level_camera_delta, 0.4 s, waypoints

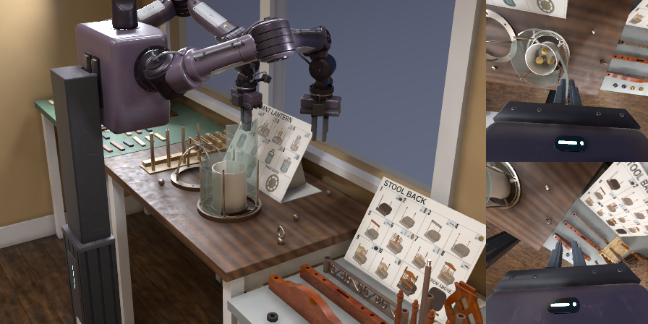R 224 622 1704, 0 100 0, 97 0 -25, 18. L 11 655 1889, 0 100 0, 59 0 -81, 5. Base. Camera 990, 0 38 92, 100 0 0

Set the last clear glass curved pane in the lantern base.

R501500501 L500611500500500500495 B500500500
